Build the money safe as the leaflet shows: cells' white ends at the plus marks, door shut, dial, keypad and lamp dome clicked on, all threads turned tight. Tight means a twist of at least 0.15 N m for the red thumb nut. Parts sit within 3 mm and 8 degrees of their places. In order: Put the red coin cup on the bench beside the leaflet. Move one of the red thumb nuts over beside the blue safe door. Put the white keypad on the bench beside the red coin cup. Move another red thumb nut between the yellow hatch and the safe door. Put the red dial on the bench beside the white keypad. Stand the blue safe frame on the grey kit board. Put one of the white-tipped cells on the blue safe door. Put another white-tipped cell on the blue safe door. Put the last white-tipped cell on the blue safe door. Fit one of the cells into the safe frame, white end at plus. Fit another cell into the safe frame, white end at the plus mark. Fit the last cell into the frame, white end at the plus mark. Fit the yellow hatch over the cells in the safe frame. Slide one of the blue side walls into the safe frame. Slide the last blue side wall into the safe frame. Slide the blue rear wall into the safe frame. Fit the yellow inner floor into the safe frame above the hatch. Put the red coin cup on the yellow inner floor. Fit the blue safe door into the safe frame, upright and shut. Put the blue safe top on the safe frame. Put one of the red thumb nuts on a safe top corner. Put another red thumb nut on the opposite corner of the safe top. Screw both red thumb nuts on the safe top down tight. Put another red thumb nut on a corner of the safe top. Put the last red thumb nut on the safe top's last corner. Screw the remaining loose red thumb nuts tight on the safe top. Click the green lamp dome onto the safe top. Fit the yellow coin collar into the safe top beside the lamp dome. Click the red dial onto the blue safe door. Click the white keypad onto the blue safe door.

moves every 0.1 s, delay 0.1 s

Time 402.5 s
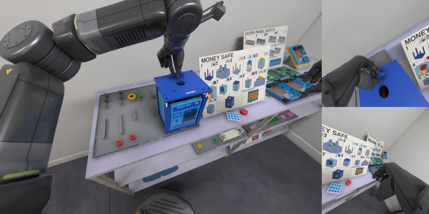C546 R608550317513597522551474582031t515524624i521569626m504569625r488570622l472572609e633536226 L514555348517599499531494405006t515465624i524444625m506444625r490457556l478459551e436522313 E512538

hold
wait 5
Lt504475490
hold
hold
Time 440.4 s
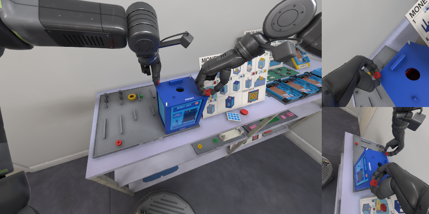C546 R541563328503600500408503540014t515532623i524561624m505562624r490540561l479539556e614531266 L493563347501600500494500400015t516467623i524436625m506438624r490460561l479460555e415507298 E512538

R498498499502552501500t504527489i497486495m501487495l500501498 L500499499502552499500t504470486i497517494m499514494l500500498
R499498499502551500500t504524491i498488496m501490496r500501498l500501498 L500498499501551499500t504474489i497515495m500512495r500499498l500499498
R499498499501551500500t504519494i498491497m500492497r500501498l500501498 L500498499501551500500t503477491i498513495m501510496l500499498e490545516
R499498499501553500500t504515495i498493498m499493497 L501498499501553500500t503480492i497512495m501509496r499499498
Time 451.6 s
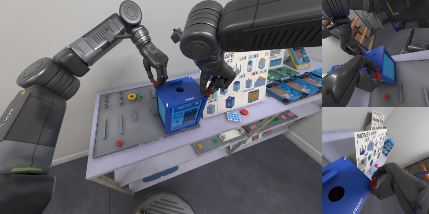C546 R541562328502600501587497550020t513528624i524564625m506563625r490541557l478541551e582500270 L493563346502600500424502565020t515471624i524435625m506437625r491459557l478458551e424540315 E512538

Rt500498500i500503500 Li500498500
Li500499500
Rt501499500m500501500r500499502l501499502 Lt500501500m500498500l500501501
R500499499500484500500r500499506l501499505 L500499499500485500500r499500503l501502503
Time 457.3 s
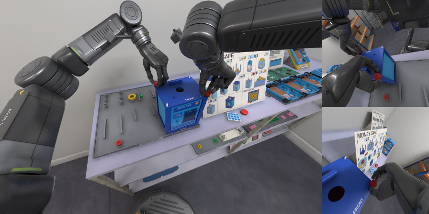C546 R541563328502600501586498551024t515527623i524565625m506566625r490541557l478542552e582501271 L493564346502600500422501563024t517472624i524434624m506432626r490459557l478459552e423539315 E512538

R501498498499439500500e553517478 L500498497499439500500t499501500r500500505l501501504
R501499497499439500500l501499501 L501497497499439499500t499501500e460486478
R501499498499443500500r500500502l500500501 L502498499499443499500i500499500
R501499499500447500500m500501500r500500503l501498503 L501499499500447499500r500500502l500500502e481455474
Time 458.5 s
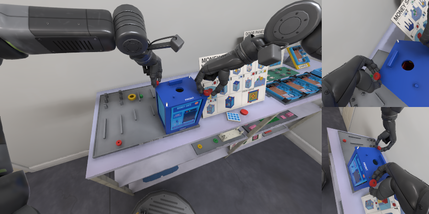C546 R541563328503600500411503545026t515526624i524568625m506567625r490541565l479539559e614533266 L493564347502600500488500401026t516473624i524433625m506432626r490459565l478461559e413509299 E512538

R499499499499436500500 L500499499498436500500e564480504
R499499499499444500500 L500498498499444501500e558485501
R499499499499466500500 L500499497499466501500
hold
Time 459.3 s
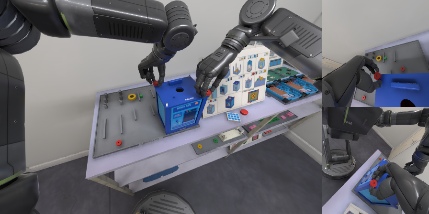C546 R541563328501600501411501455026t515526624i524568625m506567625r490540566l479539560e599538281 L493563346502600500573499431026t516473624i524433625m506432626r490459566l479460559e438501300 E512538

hold
hold
R499499498t500504500i500496500m500496500 L500498499500501500500t499496500i500505500m500505500
R499499498500501499500i500495500 L500498500m500506500
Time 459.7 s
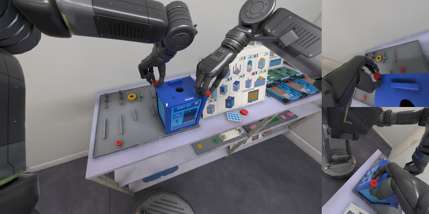C546 R541563328502600500411502455026t515526624i524567625m506567625r490540566l479539560e599538281 L493564346502600500573499431026t516473624i524433625m506432626r490459566l479460559e438501300 E512538

R499499499t500504500m500496500 L499499500500501500500t500496500i500505500
R499499499501505500500t500507498i499497499m500497499 L499499500500505500500t501490498i499505499m500505498
R499499499501524500500t502519493i498492497m499491496r500500497l500500497 L499499499500524500500t503476491i498510496m499510494r500500497l500500498
R500499499501546500500t503527489i498488495m499488494l501500497e534496472 L500499499501546500500t504469487i497513495m499513493e458505496
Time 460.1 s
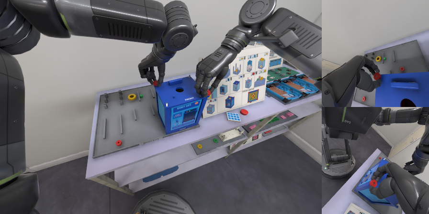C546 R540563328503600501406503466017t515531624i524563625m506563625r490540565l479539559e601538279 L493564347502600500564499423017t515470624i524438625m506437625r490459565l479460559e435501300 E512538

R500499499502559501500t503525490r500500497 L499499499501559500500t503475490i498511496m499511495r500500497l501500497
R499498499502562501500t503529488i498485495m500485494r500500497l501501497e534485463 L499498498502562500500t502474490i498514495m500513495r500500497e442520495
R499498500502560501500t504533485i497483494m500484493r500500497e525476466 L499499499501560499500t501475490l501499498
R499498500502556501500t504535483i497482493m499483492r500500497l500500498 L499499500501556499500t500477491i498513496m500512495r500500497l500500498
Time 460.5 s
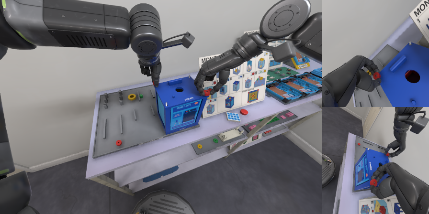C546 R540563328503600500406503535015t515532623i524562624m506562624r490540562l479540556e612535269 L493564347501600500500500400015t516468624i524438625m506437625r490459562l479460556e419505299 E512538

R499498499502553501500t504532485i497485494m499485493r500500497l500500498e505470479 L499499500501553499500t500481493i499510497m500510496l500500498
R499499499501551501500t504527488i497488495m500487494l500500498 L499499499501551499500t500483495i499509498m500509497r500499497l500500498
R499499500501551501500t504523492i497490497m501490496r500501498l500501498e488468495 L500498500501551500500t500487496i499507498m500507498l500499498e482539509
R499498500501552501500t504519494i497492498m500492497l500501498 L500498500502552500500i499506498r500499498l500499498e491549517
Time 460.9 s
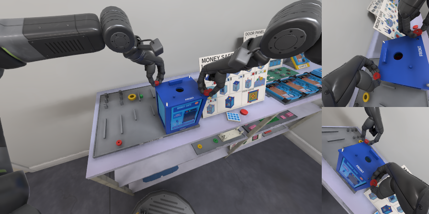C546 R541563328503600500452501587015t514532623i525561624m506562624r491540558l479540553e615524261 L493564347501600500434501425016t515469624i524438625m506437625r490459559l479460553e404517299 E512538

R499498500502553500500t504518494i498493498r499501499 L500499500502553500500t500488497i499504499m500505498r500499498l500499498
R499499500501555500500t504515495i498494498m500494497r499501499l500501499e463468515 L499500500501555500500t500490497i499503499e514545523
R500499499501558500500t503513496i499495498m500495498 L500499499501558500500t500491497m500504498l500499499
R501499500501561500500i499494498m500494498r500501499e446470521 L500500499501561500500t500491498r499499499
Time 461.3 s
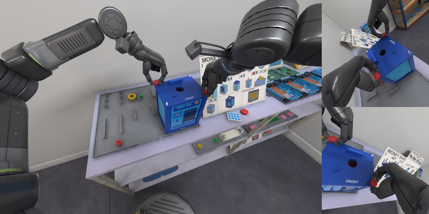C546 R540563328501600500521499598016t514532624i524562625m506563625r490541557l478541551e606512263 L493563347501600501401501486017t515470624i524438626m506437625r490458556l478459551e404534306 E512538

R501499499501563499500t503517494i498492497m500492497r500502499e440474521 L501499499501563500500t500490497
R500499499501558499500t502513496i499494498m500494498r500501500 L501499498501558500500t500493498i500504499m500503499
R500499498501538499500t500503500i500499500m500499500r500499500 L501499498500537501500t500499500i500501500m500501500r501500500
Rt500499500i500501500m500501500 L501499498500515501500t500501500i500499500m500499500
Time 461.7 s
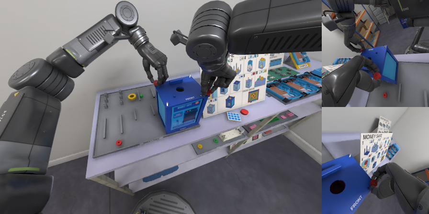C546 R541563328502600501583498555016t514531624i524562625m506563625r490542556l478542551e586502270 L493563347503600500420502560018t515470624i524437626m506437625r490457556l478458551e420540314 E512538

Rt501499500i500502500m500502500r500499500 Lt499502500
Rt501498500i500503500m500502500 Lt499502500i500498500m500498500
R500499499499500500500m500502500 Lt499502500i500497500m500497500
Lt500502500
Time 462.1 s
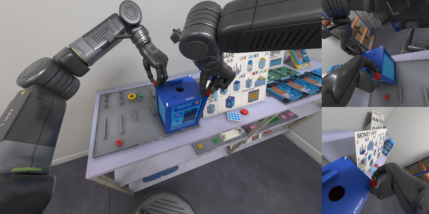C546 R540563328502600501587497549022t514529624i524565625m506565625r490541557l478542551e582501271 L493563346503600500424502564022t515472624i524435626m506435625r491457556l478458551e424540315 E512538

Rt501499500r500500502l500499501 Lt500501500i500498500m500498500r500502503l500502502
R500499498500493500500t501498500i500501500r500498503l501498503 L501498499500493501500r499502507l500501503
R501499499499471500500m500501500r500499506l501498506e524502489 L501499499500471501500l500501505e473497491
R501499499499450500500r500500504l500500504 L500499499500450500500r500500503
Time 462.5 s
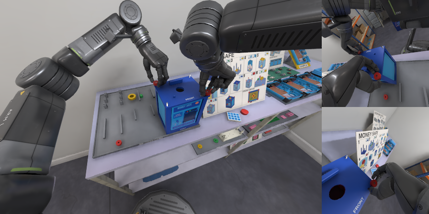C546 R540563328502600501583498555024t515527624i524566625m506566625r490540559l479540553e583502271 L493563346502600500419501559026t515474624i524433626m506433626r490460561l478459553e424540315 E512538

R501498498499440500500r500500502l500500503e553516478 L499499497499440500500r500500502
R500499497499439500500i499501500r500500502l500500502 L500498497499440499500r500500502l500500502e457486476
R501499498499443500500r500500502l501499503 L502498498500443499500
R502500499500447500500r500501503l500500502 L502499499500447499500r500500502e481457475
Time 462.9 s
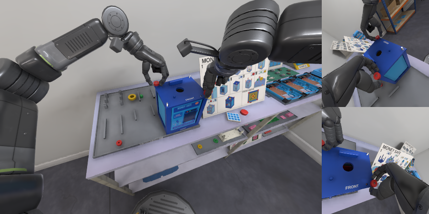C546 R540563328502600500521500598026t515527624i524567625m506567625r490540563l479540558e600507264 L493564347501600500401501486026t515474624i524433626m506433626r490459564l478460557e407537308 E512538

R501499500500449500500r500500502l500500501 L501499499500449499500r500500502l501500501
R501499499499449500500 L499498499499449499500e502456482
R500499499499449500500r500500501 L500499498499449499500
R501499500499449501500 L500499500499449500500l500501501
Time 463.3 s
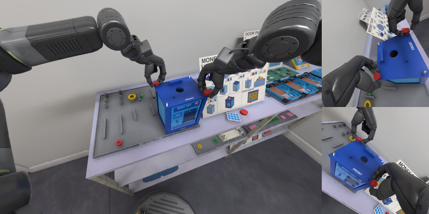C546 R540563328503600500454502589026t515527624i523567625m506567625r490540566l479539559e613519260 L493564347501600500432501426026t515474624i524433626m506433626r490459566l479460558e402522300 E512538

R501498500499448501500 L500498500500448500500
R501499500499446500500 L500499499500446500500e541469502
R500499499499443500500 L501498499499442500500
R499499499499439500500 L500498499499438500500e559473504
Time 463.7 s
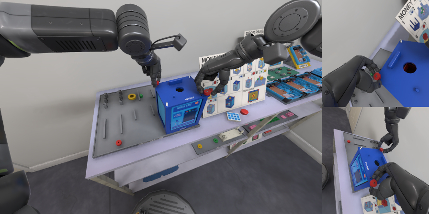C546 R541563328503600500407502538026t515527624i523567625m506567625r490540566l479539559e614531265 L493564347502600500496500400026t515474624i524433626m506433626r490460566l478461559e412510299 E512538

R499500499499436500500 L500499499499436500500l501500501
R499500499499442500500e458506536 L500499498499443501500e559486502
R499499499499463499500 L500500498499463501500
R499498499500485499500
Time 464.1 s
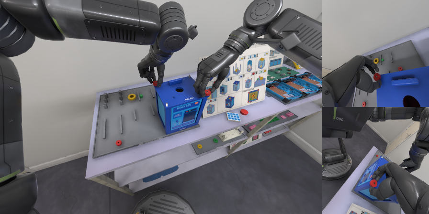C546 R540563328501600501408501461026t515527624i523567625m506567625r490540566l479539559e602537278 L493564347502600501568499427026t515474624i524433626m506433626r490459566l479461560e434502300 E512538

R499498498
hold
hold
hold
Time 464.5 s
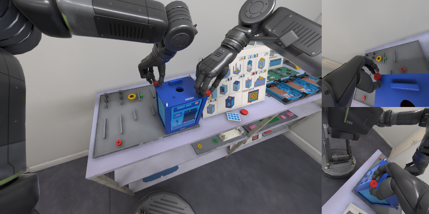C546 R540563328502600501411502455026t515527624i523567625m506567625r490540566l479539559e599536281 L493563347501600501573499431026t515474624i524433626m506433626r490459566l479461560e438501300 E512538

hold
R500499500 L501499499
hold
R500499499
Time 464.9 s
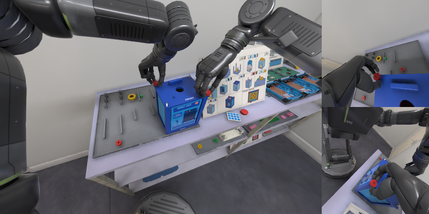C546 R541563328502600501411502455026t515527624i523567625m506567625r490540566l479539559e599536281 L493564347501600501573499431026t515474624i524433626m506433626r490459566l479461560e438501300 E512538

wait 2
R499499499500501500500m500499500 L498499498t500499500i500502500m500502500
R499498498t500504500i500496500m500495500 L498499498500501499500t500495500i500506500m500506500
R499498498500502500500 L498498498
R499498498500505500500t500504500m500496500 L499498499500505500500t500496499i499503499m500502499
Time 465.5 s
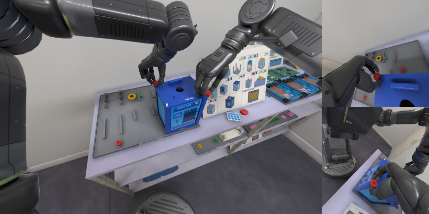C546 R540563328502600501410502456024t515527624i523567625m506566625r490540566l479539559e599536281 L493564346502600500572499431023t515473624i524435626m506435626r490459566l479461560e438501300 E512538

R499499499500524500500t501506499m500498499 L499499499501524500500t501487496i499506497m500505497r500500498l500500498e479500497
R500499499501546500500t502519494i499493498m500492496r500500497l500500498 L499499499501546500500t502478492i498510496m500509495r500500497
R500499498502559500500t504528489i498488496m499488494l501500497e538490464 L499498498501559500500t503475491i498512496m499510496l501500497e444513495
R499499498502562501500t504531486i498485494m499485493r500500497 L499498498501562500500t503468486i497517494m499514494r500500497
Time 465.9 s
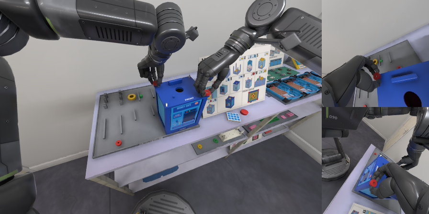C546 R540563328503600500401503484018t514531624i523564625m506563625r490540565l478539559e605536276 L493564346502600500549499413017t515469624i524437625m506438624r490459565l479461558e430502299 E512538

R498498498502559501500t505531486i498483494m499484493r500500497l501501498e522474465 L499498499502559500500r500500497l501500498e447525496
R498498499502556501500i498484494m500485493r500500497l500500498 L499498499502556499500t502470487i497518493r500500497l500500498
R498498499502553501500t505529487i498485495m500487494r500500497l500500498e502465478 L499498499501553499500t502473489i498517494m500513494r500500497l500500498
R499498499502552501500t505526489i498488496m499489495r500500497l500500498 L499498499501552499500t501476491i498515495m500511495r500500497l500500498
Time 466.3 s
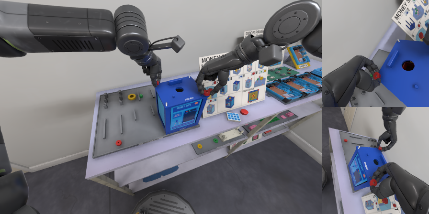C546 R541563328503600500419503559015t514532624i523563625m506561624r490540561l479540555e615527263 L493564346501600500472501404015t516467623i523437625m505438624r490460561l479460556e410511298 E512538

R499498499502551501500t504522492i498490497m499491496l500501498 L500498499501551499500t500481493i498512496m500509496l500499498e481539509
R498498499502552501500t504518494i499492497m499493497r500501497l500501498 L500498499501552500500t499484495i498509497m501507497r500499497l500499498e491551518
R499498500502554500500t504516495i499492498l500501498 L500498499501553500500t499487496i498508498m501506498l500499498e504555523
R499499500501555500500t504515495i499493497m500494497 L500498500501555500500t500488496i499507498m501505498
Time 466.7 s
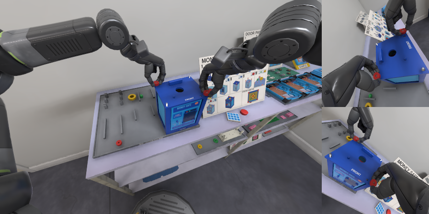C546 R541563328502600500476500597016t514532624i523563625m506561624r490540558l479541553e611515259 L493564346501600500417501444015t515468624i524438625m505438625r490460558l479460553e401526301 E512538

R499499500501558500500i499493498m500494498r499501499l500501499 L500498499502558499500r499499499l500499499
R499499500502560500500e446474522 L500498499502560499500t500489497i499507498m500505498
R499499500502563499500t504522492i499490497m500491496r499502499e439476521 L500499499502562500500t500487497m500506498r500498499
R499498500501558499500t503516495i499492498m500493497r500501500e442481518 L500498499501558500500t500491498i499505499m500504499r500499500
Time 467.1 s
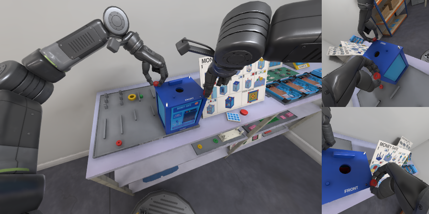C546 R541564328501600500549500587016t514531624i523563625m506562625r490542557l478542551e595503265 L493564347502600500401502517016t515469624i524438625m506438625r490458556l478459551e410539310 E512538

R500498500501536499500t501504499i499498499m500498499r500499500 L501498498501536500500t500498500i500501500m500501500r500501500
R500498499501515499500t501499500i500501500m500501500 L501498498500515501500t500501500i500499500m500499500
Rt501498500i500502500m500501500 Lt500501500i500499500m500498500
Rt501498500i500502500m500502500 Lt499502499i500498499m500498499
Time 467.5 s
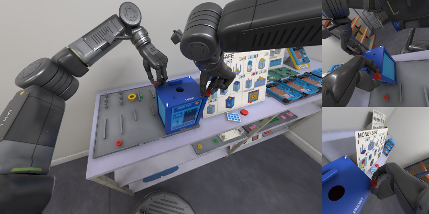C546 R541563328502600501587498550018t513530624i523564625m506563625r490541556l478542551e580498269 L493564346503600500424502565019t515471625i525437626m506437625r490459556l478458551e424540315 E512538

Lt500502499i500497499m500497499
Ri500501500 Li500497500m500498500
Lr500500501l500501501
R500499499499493500500i500499500 L500499499501492500500m500499500r500502503
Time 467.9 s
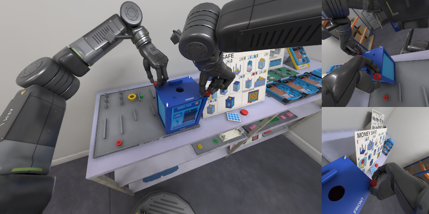C546 R540563328502600501587498549022t514528624i523566625m506565625r490541556l478542551e580498270 L493564346502600500424502565024t515473624i525434625m506434625r490459556l478458551e424540315 E512538

R501499499499471500500 L500499499500470500500i499499500m500499500r500501506l501502505
R501499499499450500500e545510482 L499499499499450500500t500500501l501501504e455498483
R501499498499440500500 L500499498499440500500r500500503
R500498498499439500500e554524480 L501498498499440499500r500500502l500500502e459485477
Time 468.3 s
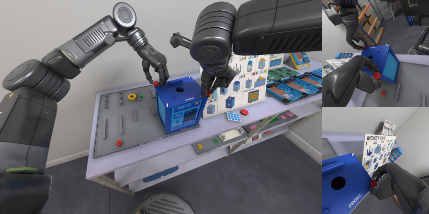C546 R541563328502600500566499575022t514528624i523565625m506565625r490541556l478542551e589500266 L493564346501600500407501535026t515474624i524433625m506433625r490460562l479461555e415540312 E512538

R501499499499443500500 L502498498500443499500r500500502
R501499499500447500500 L501498499500447499500r500500502l500500502e479458474
R501500499500449501500m500499499 L500499499500449499500r500500502l500500502e491453477
R501499499499450501500 L499498499499450499500
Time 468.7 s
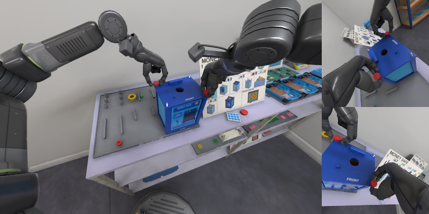C546 R540563328503600500494500600022t514528624i523565625m506565625r490541556l478542551e607510260 L493564347501600500408501460026t515473625i524433625m506433625r490460564l478461557e402531304 E512538

R500499499499450500500e520544507 L500499498499449499500e513467492
R500499500499449500500 L501499499499448500500r500499501l501500501
R501500499499448500500 L501499500500448500500
R501499499499446500500 L501499499500446500500e540470502
